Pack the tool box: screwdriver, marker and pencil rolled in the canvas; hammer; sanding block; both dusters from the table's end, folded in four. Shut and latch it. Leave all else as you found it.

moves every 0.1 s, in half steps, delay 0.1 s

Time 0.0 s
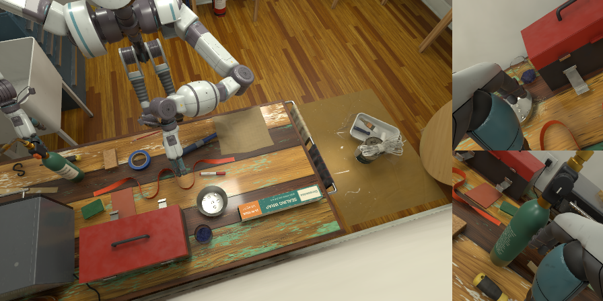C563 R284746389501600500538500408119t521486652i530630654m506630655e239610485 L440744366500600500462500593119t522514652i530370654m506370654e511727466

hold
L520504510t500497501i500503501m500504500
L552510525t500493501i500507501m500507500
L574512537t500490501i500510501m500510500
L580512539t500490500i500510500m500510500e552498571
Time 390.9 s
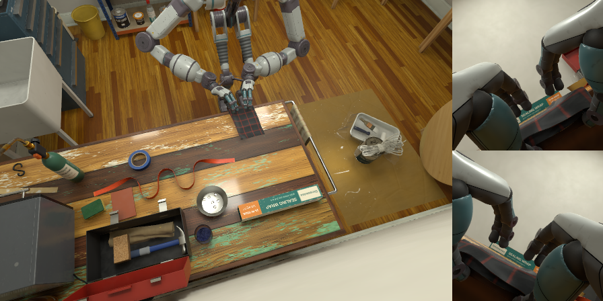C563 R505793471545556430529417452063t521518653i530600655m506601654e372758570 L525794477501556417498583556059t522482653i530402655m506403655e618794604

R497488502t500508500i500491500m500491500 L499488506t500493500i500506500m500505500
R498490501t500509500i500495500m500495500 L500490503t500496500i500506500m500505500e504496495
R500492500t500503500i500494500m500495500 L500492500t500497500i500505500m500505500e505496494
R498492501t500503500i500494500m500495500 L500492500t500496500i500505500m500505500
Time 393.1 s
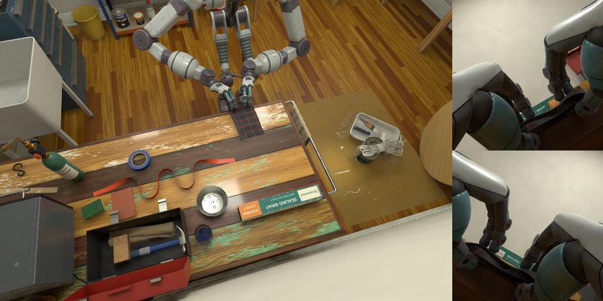C563 R504789473545556430529417452021t522537653i530578655m506580654e370755570 L525789480501556417498583556020t522461652i530422654m506420654e619794605

R496504508t500501500i500497500m500497500 L499504508t499499501m500504501
R496504508t499502501i500498501m500496501 L498504507i500502501m500504501
Ri500498501m500496501 L499504506t500497500i500504500m500505500
R498504501t500503500i500495500m500495500 L499504506t500495500i500505500m500506500
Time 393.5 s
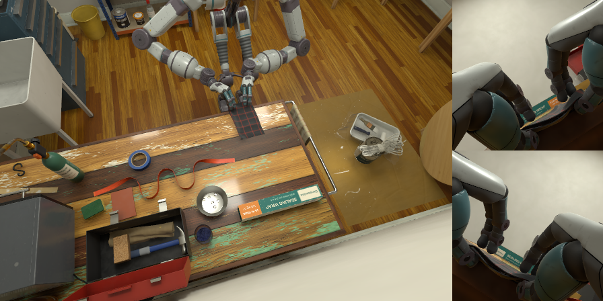C563 R503790475545556430529417452013t521541653i530574655m506576655e369754571 L524790481501556417498583556014t521460653i530426655m506425655e619794606

R498504501t500505500i500494500m500494500 L500504503t500495500i500505500m500505500
Rt500505500i500494500m500494500 Lt500496500i500505500m500505500
Rt500504500i500494500m500495500 Lt500496500i500505500m500506500
Rt500505500i500494500m500494500 Lt500496500i500505500m500506500
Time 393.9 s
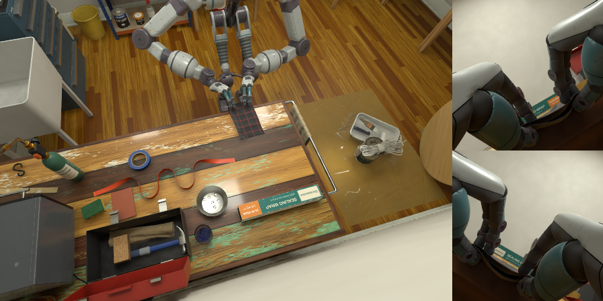C563 R503791475545556430529417452001t521546654i530567655m506569655e369754571 L524791481501556417498583556002t522454653i530432655m506432655e619794607

Rt500505500i500493499m500494500 Lt500496500i500505500m500506500
Rt500507499m500494499 Lt500495500i500506500m500506500
Rt501508497i499492497m500497498 Lt500494500i500506499
Rt502520493i499486494m500493496 Lt500492498i499506498m500504498
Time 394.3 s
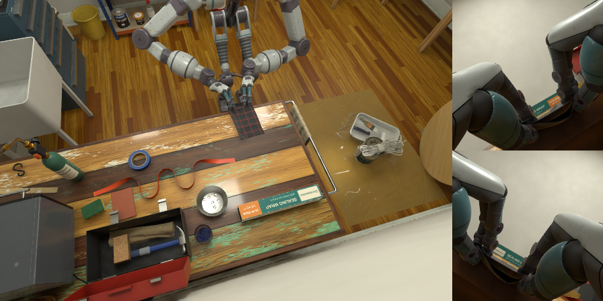C563 R503791475545556430529417452000t521546654i530564655m506564655e369754571 L524791481501556417498583556000t521454655i530434656m505437656e619794607

Rt503531488i498479491m500490495 Lt502480493i499515495m501507496
Rt504534486i498476490m501489495 Lt503469487i498522491m501510494
Ri496478490 Lt503466486i498524490m501511494
Ri495480491
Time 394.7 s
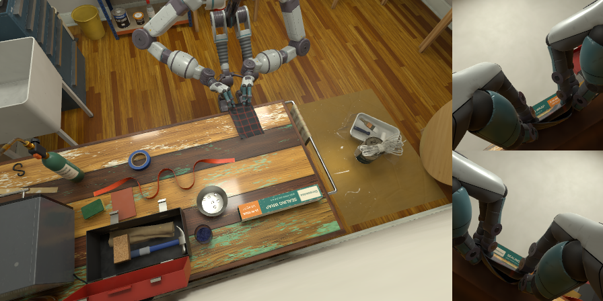C563 R503791475545556430529417452000t520547654i532560654m506562654e369754571 L524791481501556417498583556000t522453654i533437655m505440654e619794607

hold
R499494496504500502500 L502494496504500502500
R503486490508500504500 L504486492510500503500
R505480486510500507500 L505480486513502500500
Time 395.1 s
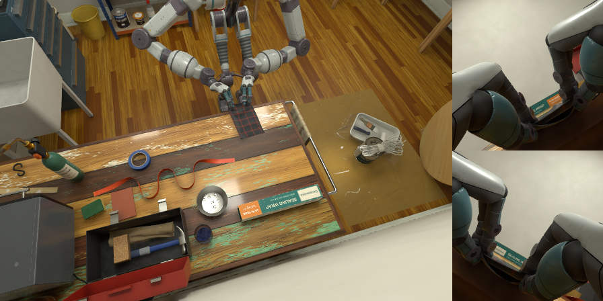C563 R503789474544558432530419450000t519548654i529561654m506563655e369753569 L525790481501558419497581558000t521452654i531436655m505440654e619794605

R505480486512498506500 L506478485513502500500
R503478485512498506500 L505478486514502502500e510488470
R503480488513498507500 L503480488514502502500
R503480485513498507500 L505478484515502503500
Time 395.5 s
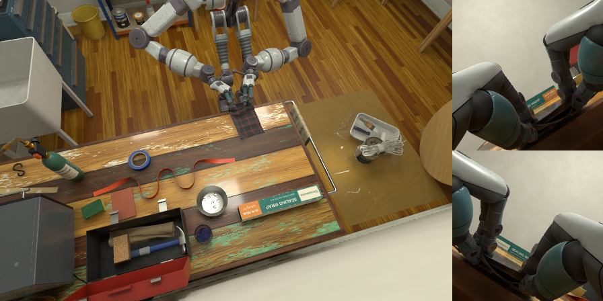C563 R504785471542567438534425443000t519548654i529561654m506563655e367747562 L525785478499566425497575566000t521452654i531436655m505440654e621792599

R505480481515500506500 L505478481516500505500
R506478478516500505500 L507478477516500505500
R506478478519500505500 L509480478518500504500
R506480478519500505500 L509478478519500505500
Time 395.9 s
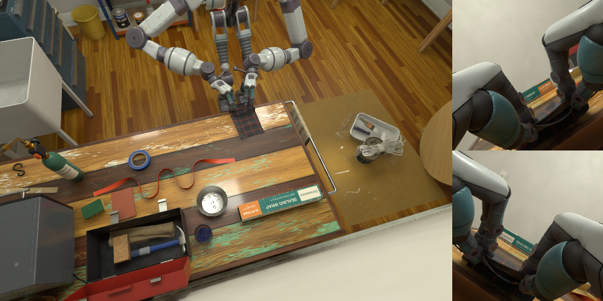C563 R506781467539575447537435434000t519548654i529561654m506563655e367740553 L527781474496575434495566575000t521452654i531436655m505440654e621790592

R506478478518500507500 L507480480519500505500
R504480479518500507500 L507478480516500505500e503480458
R504480479518500507500 L507478480516500505500
R506482475519500505500 L509482476519500505500
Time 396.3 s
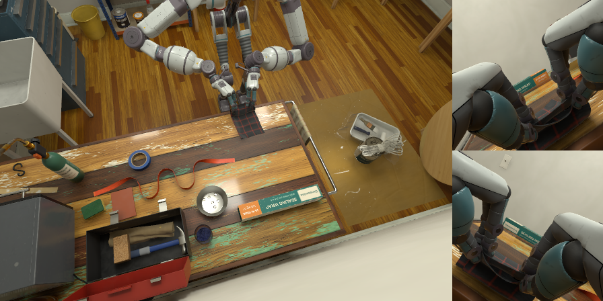C563 R507777463536583458540445426000t519548654i529561654m506563655e368734544 L528777470493583445493555583000t521452654i531436655m505440654e621786583

R508486471522500506500 L510486470523500507500
R508488468525500506500 L508488468526500508500
R508488468526500508500 L510488467525500506500
R508488468524500509500 L511488469523500507500e499474453
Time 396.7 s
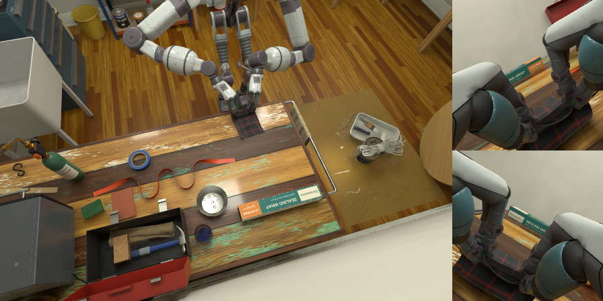C563 R508775457532591473542461418000t519548654i529562654m506563655e372730535 L529775464489591460490539592000t521452654i531436655m505440654e619782573

R508488468524500509500 L511488469524500509500
R510488467523500507500e528484454 L511488469524500509500
R510488467523500507500 L511490469525500506500
R506490478516500505500 L509492478518500504500
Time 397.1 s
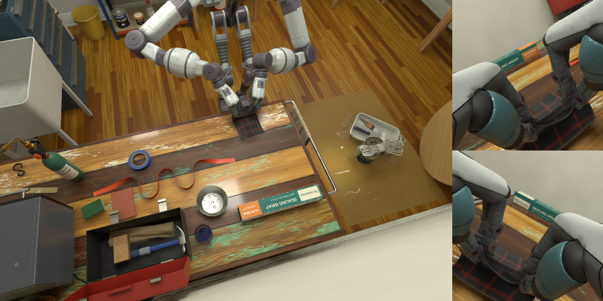C563 R510773451526596490544479413000t519548654i529562654m506563655e378728525 L531773458483596478489521597000t521452654i531436655m504440654e618776563

R501496492508500501500
hold
hold
hold
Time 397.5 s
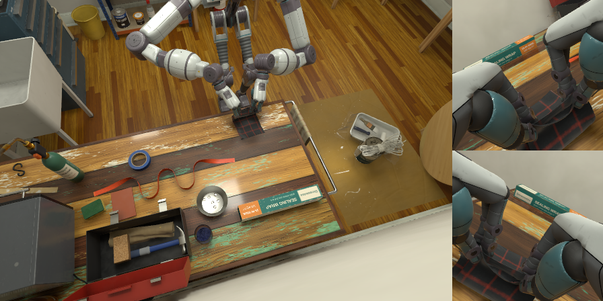C563 R511772450526596494544482412000t519548654i529562654m506563655e379727524 L532772457482597481489517598000t521452654i531436655m504440654e618775562

R506504485511500504500 L506506485510500503500
R511508471520500507500 L511508474520500507500
R513510465523500507500 L516508468523500507500
R513510467524500509500 L515510471523500507500
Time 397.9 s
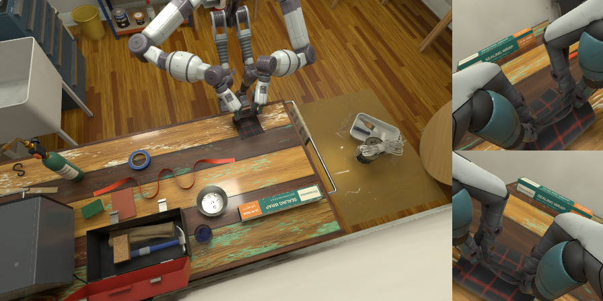C563 R512774446522597505545495411000t519548654i529562654m506563655e384728518 L533774453479597492488506599000t521452654i531436655m504440654e616773558

R513508470524500509500 L514508472525500506500
R513506470523500507500 L514506472526498508500
R513508467523500507500 L514508472524498509500
R513510467523502507500 L514510472523500507500e491476469
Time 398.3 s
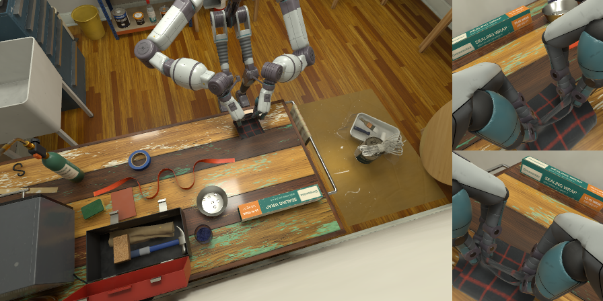C563 R515776440517596523545514412000t519548654i529562654m506563655e394730509 L536775448473596510488486598000t521452654i531436655m504440654e612769551

R511512471520502507500 L511512474522500506500e497472470
R509512476518500507500 L510512477519500505500e502470473
R507514480518500507500 L509514478516500505500e505472476
R509514478518500507500 L511514479516500505500e505472476
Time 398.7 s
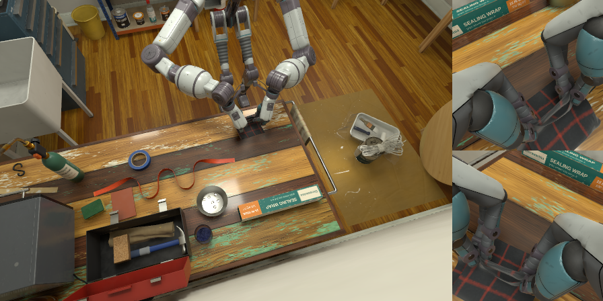C563 R517778435512592538543529415000t519548654i529562654m506563655e404731503 L537778443469592525489471595000t521452654i531436655m504440654e612763545

R509516478516500505500 L511516479516500505500e496478478
R510514477515500506500 L512516476516500505500e489482479
R509514478515500506500 L510516477516500505500t504467486
R509514478516500505500 L510516480516500505500
